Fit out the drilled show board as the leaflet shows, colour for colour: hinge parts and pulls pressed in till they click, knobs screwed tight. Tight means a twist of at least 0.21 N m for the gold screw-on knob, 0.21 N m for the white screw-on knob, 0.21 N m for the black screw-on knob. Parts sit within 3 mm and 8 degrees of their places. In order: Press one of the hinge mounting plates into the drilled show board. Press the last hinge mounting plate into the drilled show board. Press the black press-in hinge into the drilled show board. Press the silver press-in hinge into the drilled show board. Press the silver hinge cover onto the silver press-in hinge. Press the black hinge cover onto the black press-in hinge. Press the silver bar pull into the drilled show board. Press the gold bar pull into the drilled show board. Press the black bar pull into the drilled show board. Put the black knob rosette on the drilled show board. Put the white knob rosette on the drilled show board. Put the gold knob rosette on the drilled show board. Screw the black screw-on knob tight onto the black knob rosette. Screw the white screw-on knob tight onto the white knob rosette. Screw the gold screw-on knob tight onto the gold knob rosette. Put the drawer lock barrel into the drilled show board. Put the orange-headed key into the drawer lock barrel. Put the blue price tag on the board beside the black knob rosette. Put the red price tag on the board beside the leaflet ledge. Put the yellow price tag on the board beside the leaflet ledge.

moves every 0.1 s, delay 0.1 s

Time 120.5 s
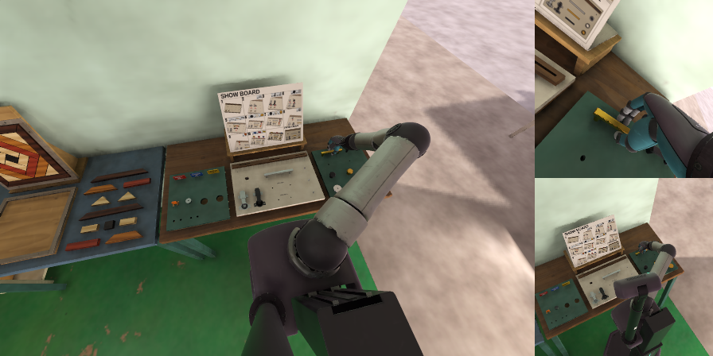C562 R596710410500600500479500598013t515533625i524561626m506561626r490540566l479539560e595593326 E488560

Rt501510497i499494498m500495498r500500498l500500498
Rt502516494i499492497m500492496r500500497
R499498499t502516494l501500497
R499497499r500500497
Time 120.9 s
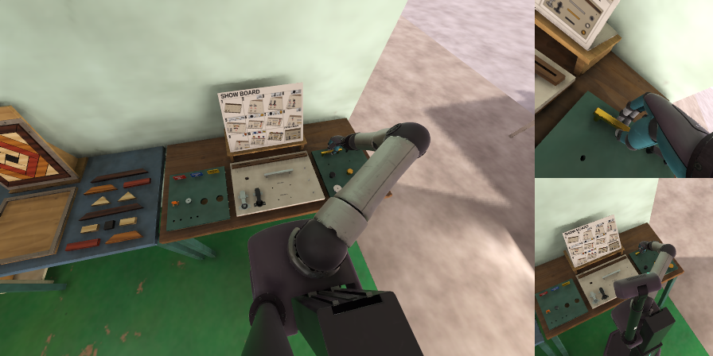C562 R596710410500600500479500598008t515536624i524559625m507559625r490540564l479539558e595593326 E488560

R499494499i498492497r500500497l501501498
R499483498m499492497l500500498
R498472497i498491497r500500497l500500498
R495462495t502515495l500500498
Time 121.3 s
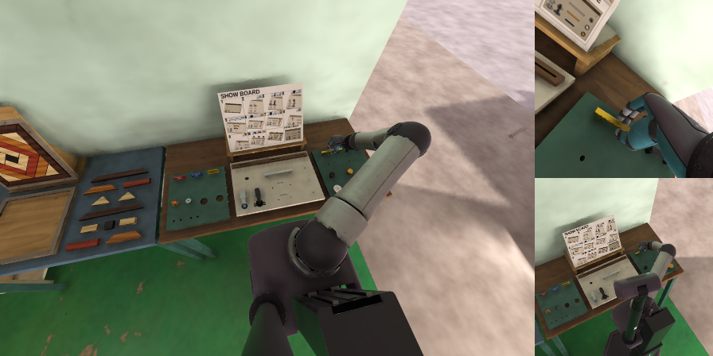C562 R596708410500600500479500598008t515536624i523559625m507559625r490540561l479540555e594590325 E488560

R490459492r500501497l500501498
R482462486l500501498
R473468480i499492497m499493497r500501498l500501498
R462478471
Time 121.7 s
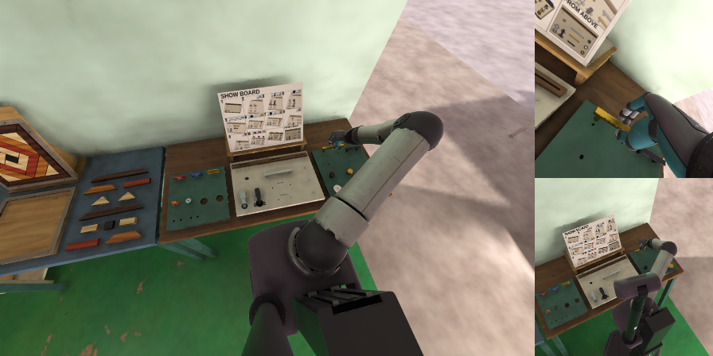C562 R592696408500600500479500598008t515535624i523558625m506559625r490541558l479541553e592578321 E488560

R452487464t501514496i499493498r500501499l500501499
R445493458m500494497l500501499
R441496455r499501499
R439498454t501513495r499501499
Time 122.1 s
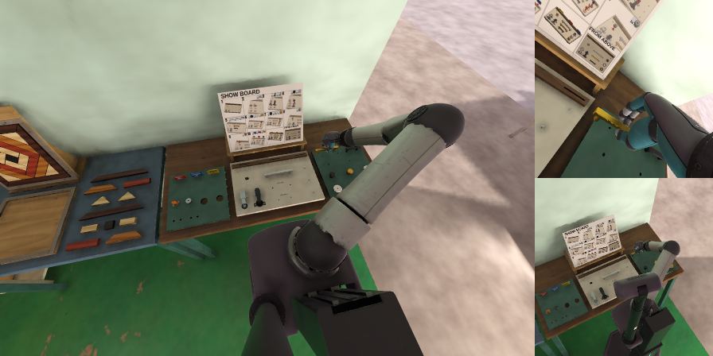C562 R578692397500600500479500598008t515535624i524559626m506559625r490542557l478542551e593570315 E488560

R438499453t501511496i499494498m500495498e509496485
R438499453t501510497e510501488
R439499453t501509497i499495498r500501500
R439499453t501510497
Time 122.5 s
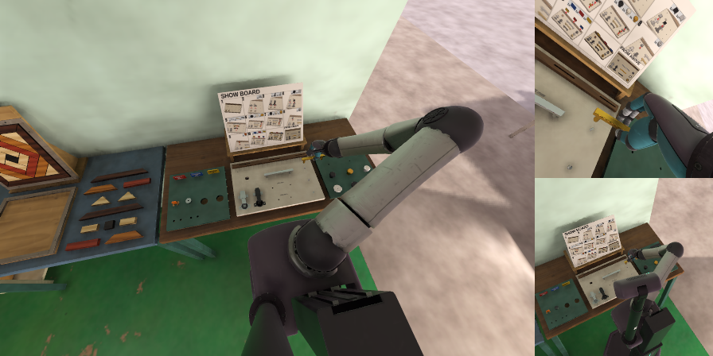C562 R558691382500600501479500598009t515535624i524558625m507559625r490542556l478542551e596570310 E488560

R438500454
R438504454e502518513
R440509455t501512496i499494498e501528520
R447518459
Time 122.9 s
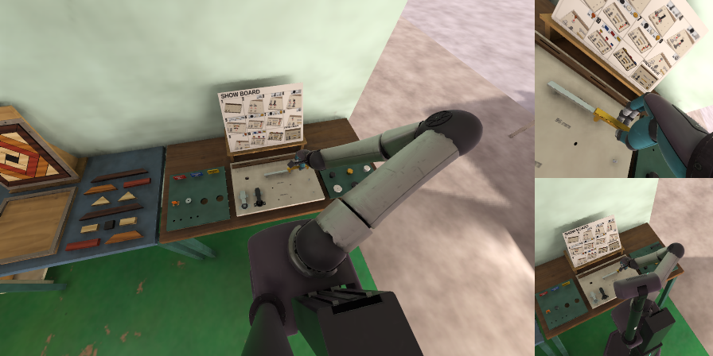C562 R539692368500600500479500598003t515539623i523556625m506557624r490543556l478542551e597575314 E488560

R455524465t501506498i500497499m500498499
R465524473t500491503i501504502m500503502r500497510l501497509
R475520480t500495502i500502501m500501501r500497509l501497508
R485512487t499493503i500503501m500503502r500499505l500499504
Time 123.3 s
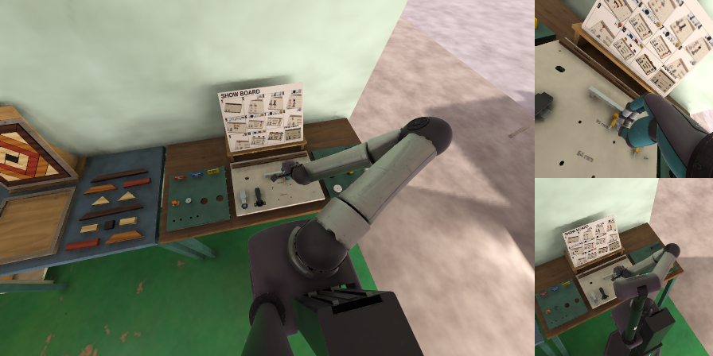C562 R525699357500600500479500598000t516541623i524556625m506555624r490541561l479540555e596587322 E488560

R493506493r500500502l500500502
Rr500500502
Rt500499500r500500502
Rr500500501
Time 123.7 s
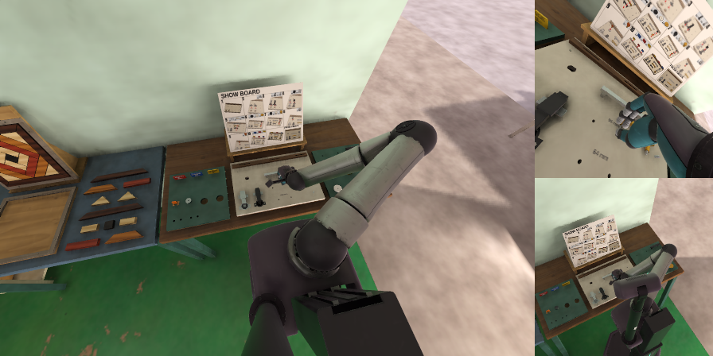C562 R522701355500600500479500598006t515537625i523558625m506557625r490540565l478539559e596590324 E488560

hold
Rt500499500i500501500m500501500
R502496500500494500500t500489500i500510500m500511500
R505490501500486500500
R507488503500475500500m500508500
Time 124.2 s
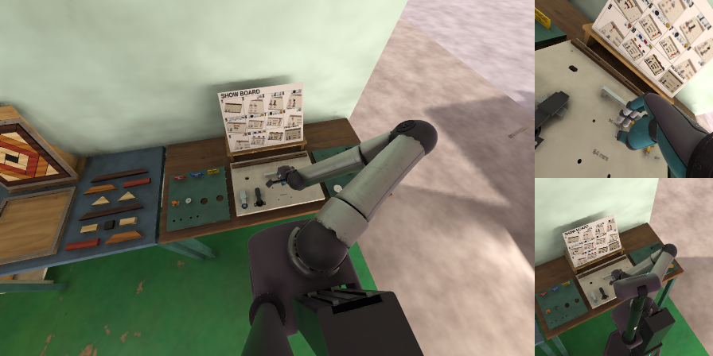C562 R523701355500600500473500596021t515529624i523565625m506565625r490540566l478539559e596587323 E488560

R508488504500465500500t500497500
R509492505500457500500
R511494505500453500500
R512497505500450500500
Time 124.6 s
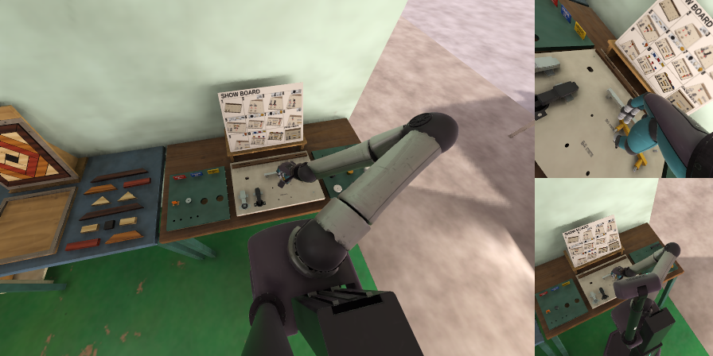C562 R525698358500600501436500577027t515526624i523567625m506568625r490540566l478539559e596577317 E488560

R513498505499450500500
R514498506499449500500e499502502
R514498506499449500500e497507508
R514498507500450500500e495511513
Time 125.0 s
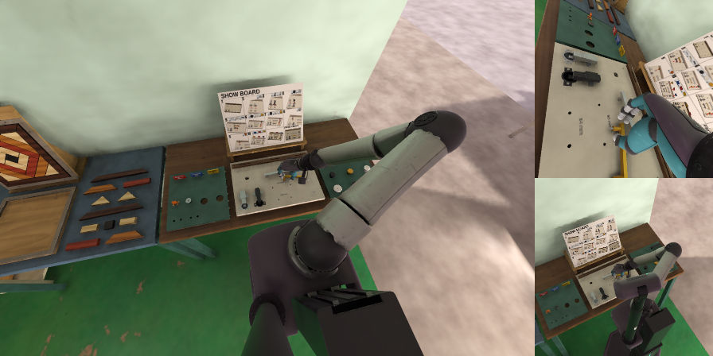C562 R529697360500600500405500531027t515526624i523567625m506568625r490540566l478539559e596576317 E488560

R513498507500450500500
R513498507499450500500
R512498507499450500500
R512497507499450500500
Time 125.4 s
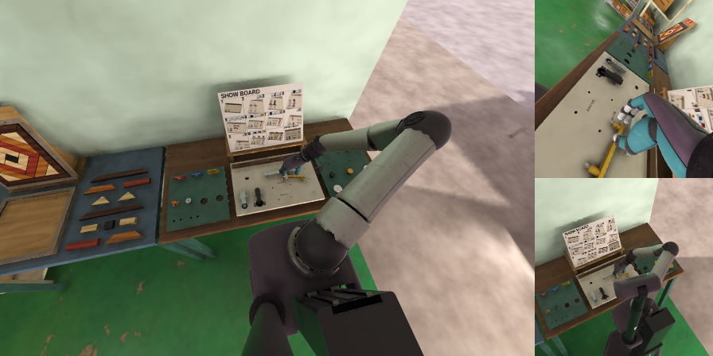C562 R533697363500600501403500476027t515526624i523567625m506568625r490540566l478539559e593581322 E488560

R513497507499450500500
R512497507499450500500
R512497508499450500500
R511498507500450499500
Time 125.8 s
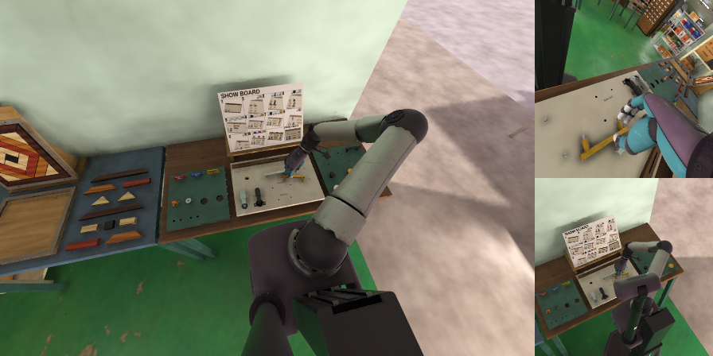C562 R537696365499600500430500428027t515526624i523567625m506568625r490540566l478539559e587586330 E488560

R509498506500450499500
R508500505500452499500
R508503505500457499500
R507508504501465499500
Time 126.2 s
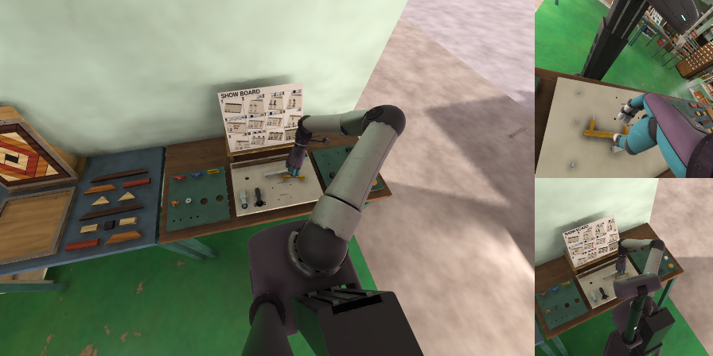C562 R541696367500600501476500403027t515526624i523567625m506568625r490540566l478539559e578588337 E488560

R506513503501474499500
R504513501501483499500
R502509500
R500504500501496500500
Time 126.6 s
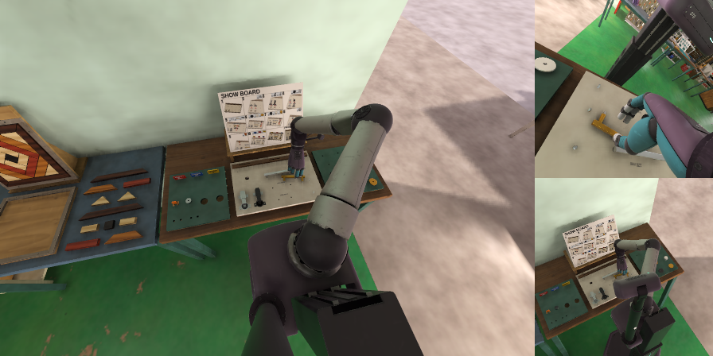C562 R542700368500600501500501400027t515526624i523567625m506568625r490540566l478539559e574590340 E488560

hold
R500500499
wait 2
R500505499
R500513499500501500500
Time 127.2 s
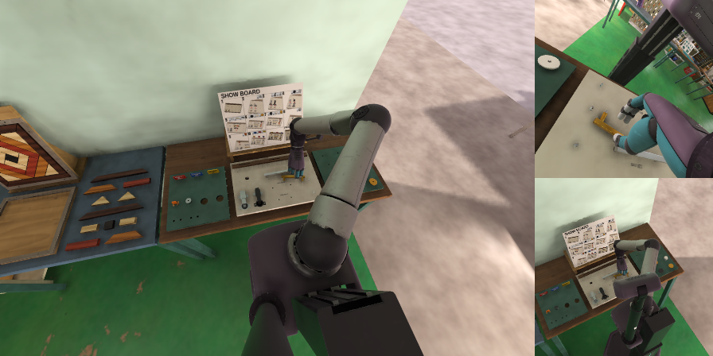C562 R542700368500600502501502400027t515526624i523567625m506568625r490540566l478539559e574591340 E488560

R500520498
R501523499500501500500
R500522498
R500518499
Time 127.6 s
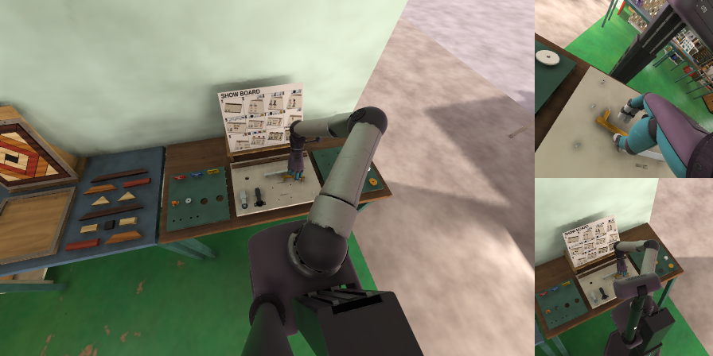C562 R542707368500600502500502400027t515526624i523567625m506568625r490540566l478539559e574596341 E488560

R500512499
hold
hold
hold
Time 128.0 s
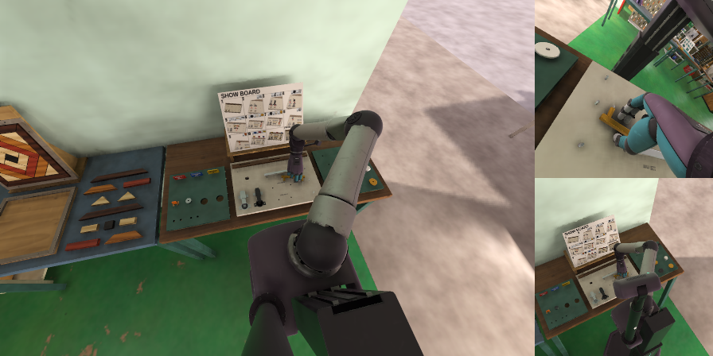C562 R542710368500600502500502400027t515526624i523567625m506568625r490540566l478539559e573598342 E488560

hold
Rt500506500i500496500m500495500
hold
Rt500506500i500496500m500495500
Rt500505500i500496500m500495500
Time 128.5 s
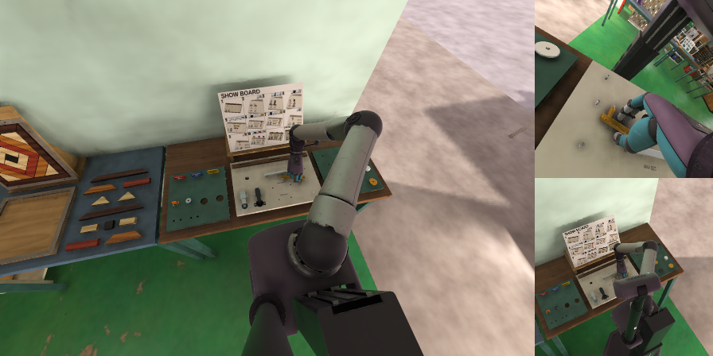C562 R542711368500600502500502400018t515531625i523564625m506563625r490540566l478539559e573598342 E488560

Rt500504500i500496500m500495500
Rt500504500i500496500m500495500
Rt500505500i500495500m500494500
Rt500500499i500495500m500499500
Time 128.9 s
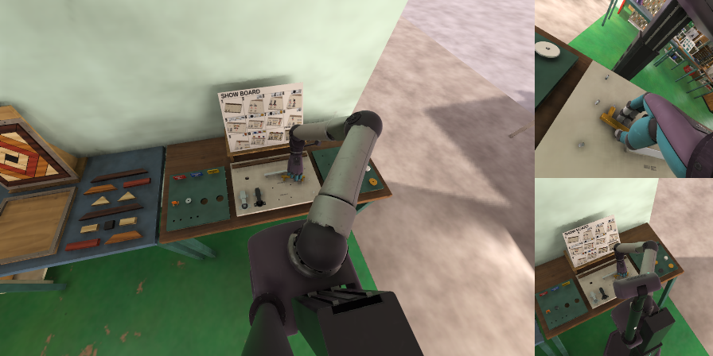C562 R542711368500600502500502400010t515534625i523560625m506558626r490540566l478539559e573598342 E488560

Rt500500499i500495500
Rt500507498i500498499m500496498
Rt501516496i499497498m499493497r500500498l500500498
Rt502523493i498494497m499490496r500500497l501500497
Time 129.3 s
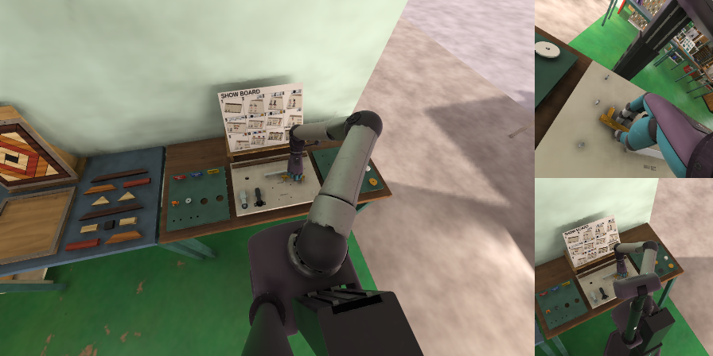C562 R542710368500600502500502400008t515534624i524557625m507557626r490540566l478539559e573598342 E488560

Rt502522492i498491497m499489495
Ri498490496r500500497l501501497
Rr500500497
Rl500500498
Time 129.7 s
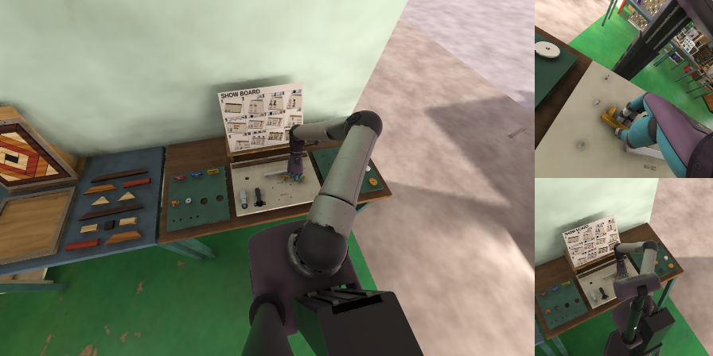C562 R542711368500600502500502400006t515537624i523558625m506557626r490540561l479540555e573598342 E488560

Rr500500497l500500498
hold
Rr500501497l500501498
hold
R500498499
R500496498r500501499l500501499
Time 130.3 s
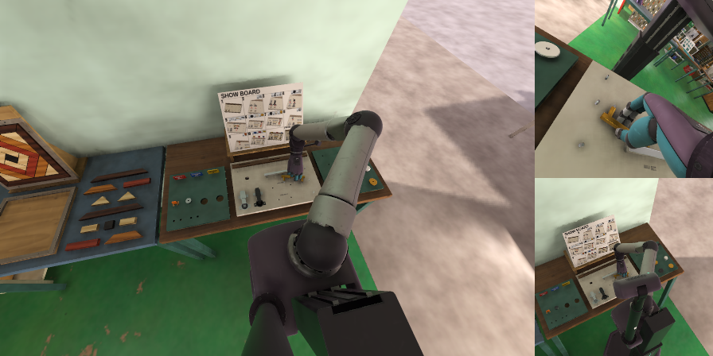C562 R542710368500600502500502400006t515537624i523558625m506557626r490541557l478541552e573598342 E488560

R501491495
R501487492
R501483490r500501499
R500482490
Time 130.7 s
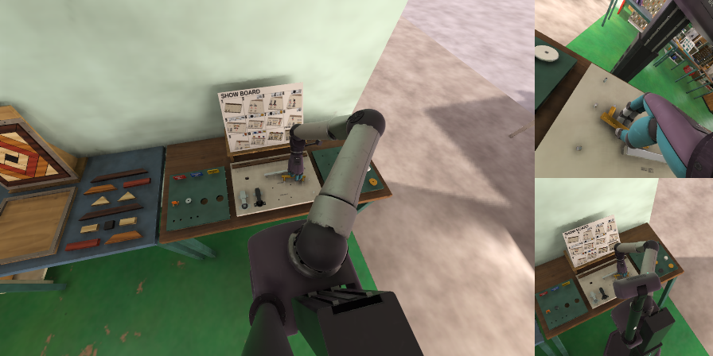C562 R543707367500600502500502400006t515537624i523558625m506557626r490542557l478542551e574595341 E488560

R500482491
R499483493
R499488495
hold
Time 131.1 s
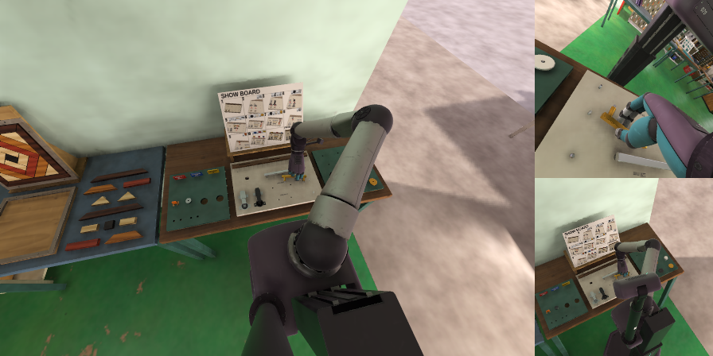C562 R542702365500600502500502400006t515537625i523557625m506557626r490542556l478542551e575590339 E488560

hold
hold
R500499499501500500500
R497497497506499500500
R494495495513498501500e508482489
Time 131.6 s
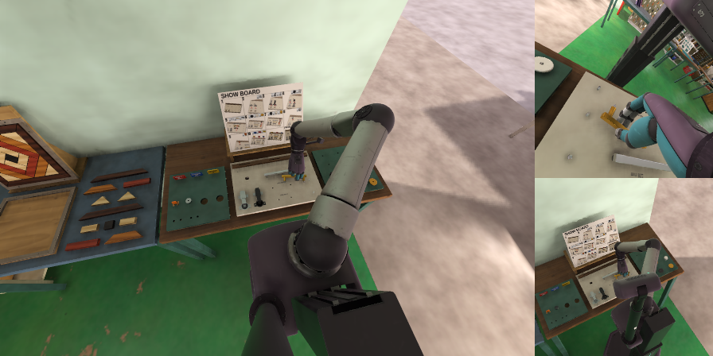C562 R542702364500600502500502400006t515537625i523557625m506557626r490542556l478542551e576589338 E488560

R491493491520497501500
R489492489526495501500
R486491488531494501500
R485491488533494502500
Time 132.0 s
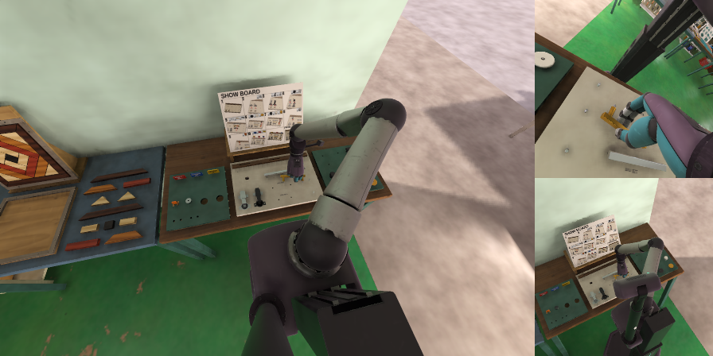C562 R539700363499597524503525403006t515537625i523557625m506557626r490542556l478542551e577578333 E488560

R484493487534494502500t501520492i499491497m499488494r499501499l500500499
R484495487533494503500
R486497489527494504500
R488498491521495504500
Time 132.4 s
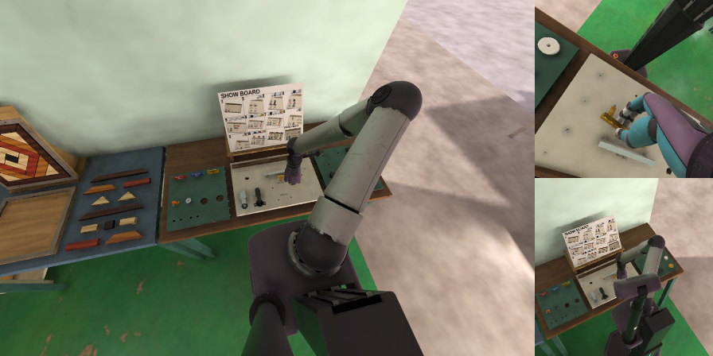C562 R535698362496581558509558419006t515537624i523558625m506557626r490543556l478542551e568563329 E488560

R491499491516495504500e460480501
R493500491514496503500e481494503
R493503489514495503500e518513503
R491504490518495504500e558539502
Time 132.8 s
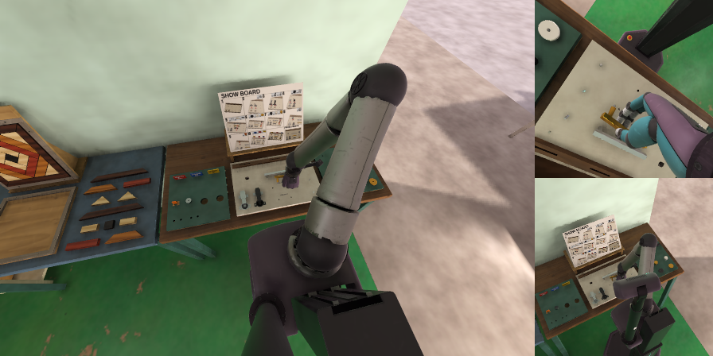C562 R532697360489568572511573432006t515537624i523557625m506557626r490543556l478542550e561560329 E488560

R489504493523494505500e580561499
R489503497526495505500e581573496
R489502499527495505500
R490505499522496505500
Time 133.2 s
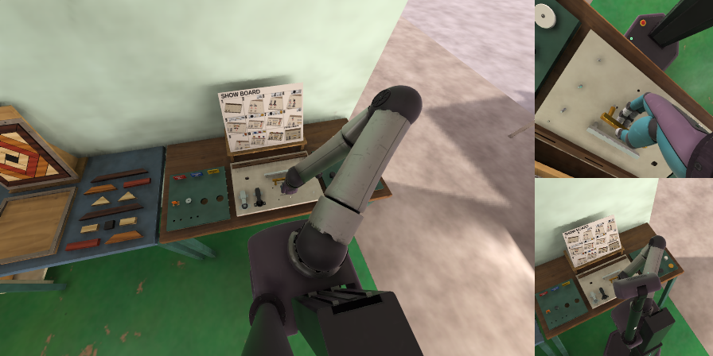C562 R529699357482551584512586451006t515537624i523557625m506557626r490543556l478542550e584580330 E488560

R491510498e531556497
R494510498e519540497
R497507498503500500500
hold
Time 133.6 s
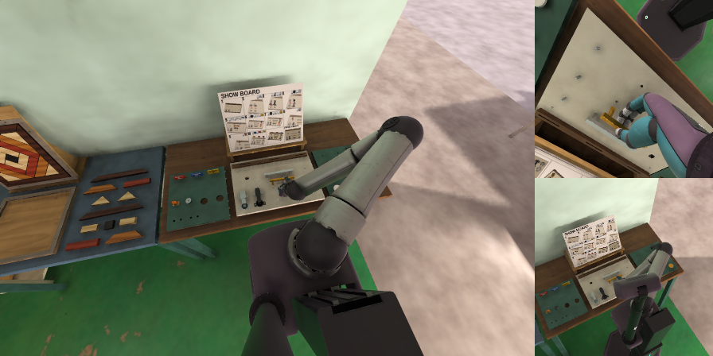C562 R526701357478537590510593464006t515537624i523557625m506557626r490543556l478542550e592594329 E488560

R500500499501500500500
hold
hold
R500501499500499501500e506503496
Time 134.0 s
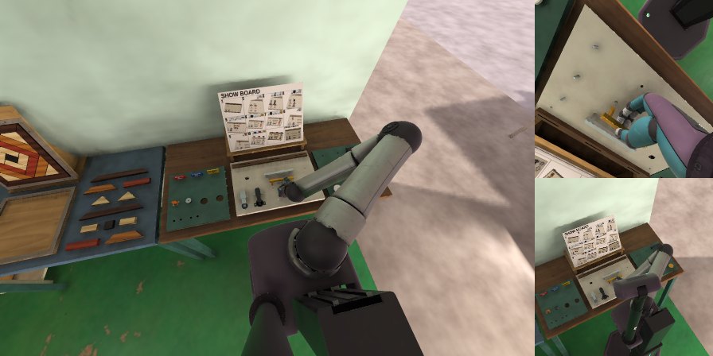C562 R526702357478536591510593465006t515537624i523557625m506557626r490543556l478542550e593595329 E488560

R501502499499498501500e511505492
R501503499498497502500e514508488
R501504498498496502500
R502504498498497502500
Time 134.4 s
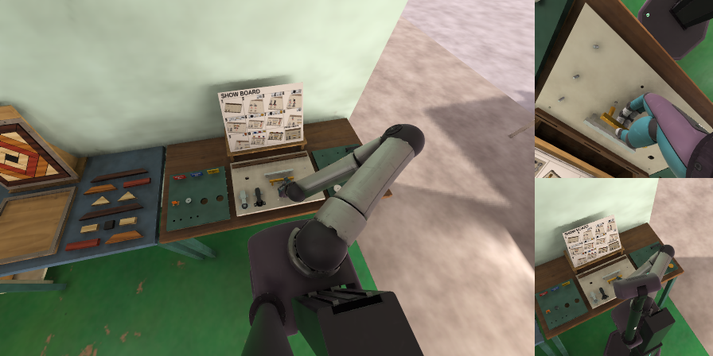C562 R526703357476537590509593464006t515537624i523557625m506557626r490543556l478542550e596597326 E488560

R501503498498497501500e506501494
hold
hold
hold
